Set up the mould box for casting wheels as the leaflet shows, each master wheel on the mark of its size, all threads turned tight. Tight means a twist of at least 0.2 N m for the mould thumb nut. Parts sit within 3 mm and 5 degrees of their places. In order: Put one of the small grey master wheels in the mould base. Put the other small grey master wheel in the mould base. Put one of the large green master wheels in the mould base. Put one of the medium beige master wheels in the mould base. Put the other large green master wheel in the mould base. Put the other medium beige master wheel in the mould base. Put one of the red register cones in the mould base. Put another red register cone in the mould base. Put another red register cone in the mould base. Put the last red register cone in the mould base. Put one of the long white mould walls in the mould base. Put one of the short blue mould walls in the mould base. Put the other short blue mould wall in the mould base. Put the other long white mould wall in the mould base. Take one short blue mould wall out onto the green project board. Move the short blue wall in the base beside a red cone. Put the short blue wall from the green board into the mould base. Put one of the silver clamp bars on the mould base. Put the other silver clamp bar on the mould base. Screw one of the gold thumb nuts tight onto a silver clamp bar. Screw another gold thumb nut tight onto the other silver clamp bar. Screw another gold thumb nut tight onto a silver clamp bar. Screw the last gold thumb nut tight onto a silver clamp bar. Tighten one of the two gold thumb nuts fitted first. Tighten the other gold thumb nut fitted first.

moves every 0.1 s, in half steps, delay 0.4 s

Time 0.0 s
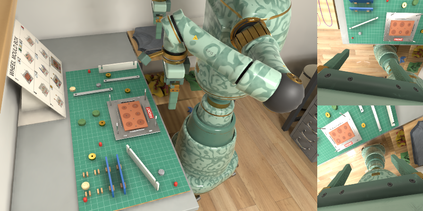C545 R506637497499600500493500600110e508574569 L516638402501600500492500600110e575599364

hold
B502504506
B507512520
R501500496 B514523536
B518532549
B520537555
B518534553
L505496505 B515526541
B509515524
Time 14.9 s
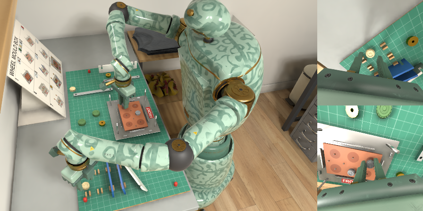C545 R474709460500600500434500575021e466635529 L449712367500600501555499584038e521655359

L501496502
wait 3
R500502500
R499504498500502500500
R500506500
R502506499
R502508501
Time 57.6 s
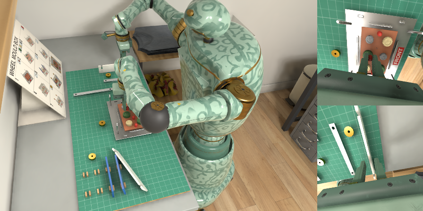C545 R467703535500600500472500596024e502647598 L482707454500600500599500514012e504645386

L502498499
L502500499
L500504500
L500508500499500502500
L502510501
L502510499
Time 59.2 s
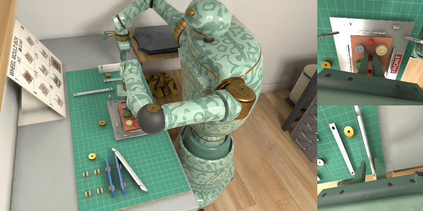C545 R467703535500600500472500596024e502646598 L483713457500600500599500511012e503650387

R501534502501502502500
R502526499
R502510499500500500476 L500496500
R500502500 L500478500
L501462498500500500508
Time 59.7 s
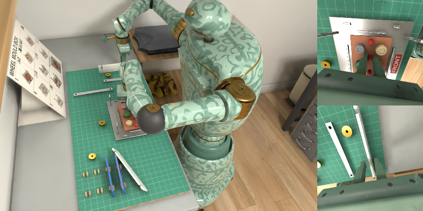C545 R467709535500600500473500596024e502648598 L483713457500600500599500511016e503650387

L506466484500496500500
L510480462500492500500
L519486424499486498500
R500498500 L526486391499480498500
R500488500 L531488371500476500500
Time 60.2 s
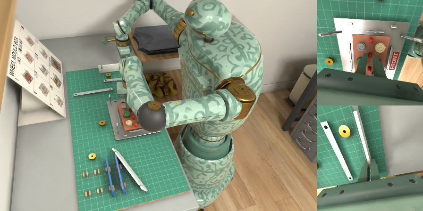C545 R467710535500600500473500596005e501648598 L484708455500600500599500512024e504646386

R503476495500498500500 L532492365500474500500e590500389
R512460470500482500500 L533492363499474498500e600508396
R523450440500464500500 L533492363499474498500
R532460412501448502500 L533494363499474498500
R539476398500438500500 L533496363498472499500
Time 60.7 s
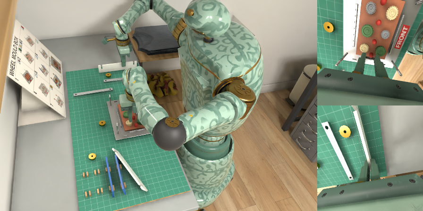C545 R467708535500600500472500596005e502648598 L490705428499600501595500530024e520643362

R541484391499434498500e424446413 L532498365498474499500
R540484390499434498500e426454402 L530500376498476499500
R540484390498434501500e434460396 L524502404499482498500
R540484390498432499500e440470388 L516502438498488501500
R541484391498434499500e448480386 L508502469
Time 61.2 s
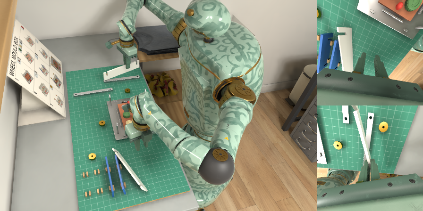C545 R475700513499600501432499574005e486636583 L498703393500600501586500551024e550646342

R540486390498434499500 L503502489
R540486390498434499500
R539492392498434499500
R536518403498442501500
R532544419498452501500
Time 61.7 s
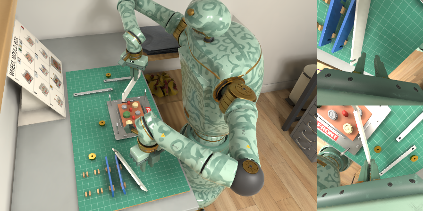C545 R486696484500600501403499523005e471628553 L501704379500600501581500559024e562648339

R520550445496466499500
R511538470496480499500
R503520489
hold
hold
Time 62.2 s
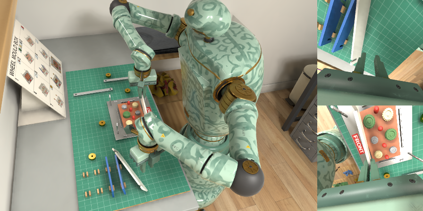C545 R494702462500600501403500476005e466634527 L501704379500600500581500559024e562648339

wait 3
R500502500
R501504502501500502500
R501504502
R501504502
R502508499
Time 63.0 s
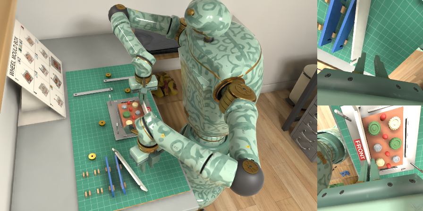C545 R494704460500600500404500472005e466637525 L501704379500600500581500559024e562648339

R502510499
R500510500
R501510502
hold
R502502501
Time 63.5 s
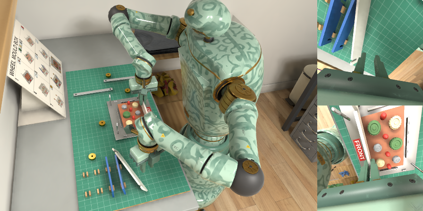C545 R494706460499600500404499472005e466638525 L501704379500600500581500559024e562648339

hold
hold
R502502499499500498513 L482498495499508498486
L457496485499518498500
R500500500500500500500 L424496471499534498500
L405496462500544500500
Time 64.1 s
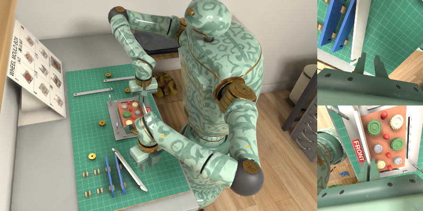C545 R494708460499600500404499472005e465639525 L501704379500600500581500559024e562648339

L414500467501540502500
R501494502 L440502479501528502500
R502476501 L470502489499514502500
R501456502500502500516
R497454511500508500500
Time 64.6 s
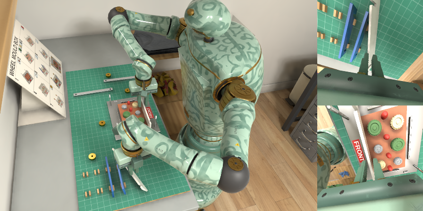C545 R494708460499600500404499472018e465639525 L485704372501600501593498537010e549649342

R490460525500518500500 L502498499
R481458551500536500500 L500498500500500500500
R471456576500554500500
R463474599500570500500
R456498613502582499500
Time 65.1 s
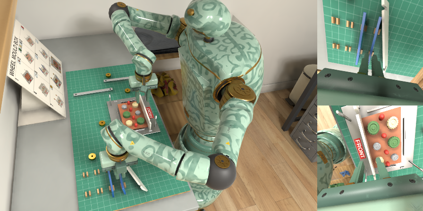C545 R494700462499600500403499476034e467632529 L479704370501600500596499529010e546650343

R454510620502586499500e538508631
R454512620502586499500
R454512620502586499500
R456512620502586499500
R459512615502582499500
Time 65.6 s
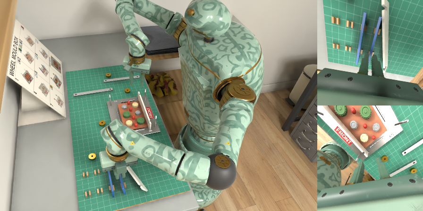C545 R484694485499600499406499533034e474627558 L479704370501600501596499529010e546650343

R462510604502574499500
R470506579502556501500
R481504551502536501500
R490502525502518501500 L502500499
hold
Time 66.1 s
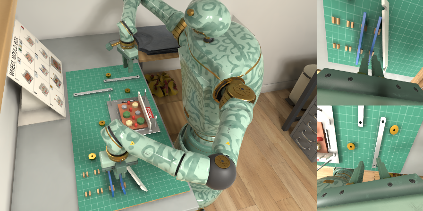C545 R473697515500600499453501588034e490635587 L479704370501600501596499529010e546650343

hold
hold
L499498504
L498502509
L498524507
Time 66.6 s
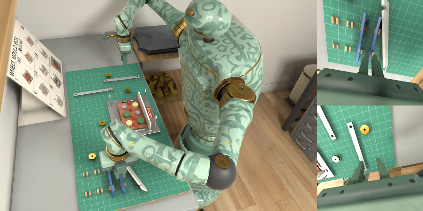C545 R469698524499600500475500597034e495638592 L479704370501600500596499529010e546650343

L501544502
L500538500
L502516499501500502490
L500504500
L493502498499500502500
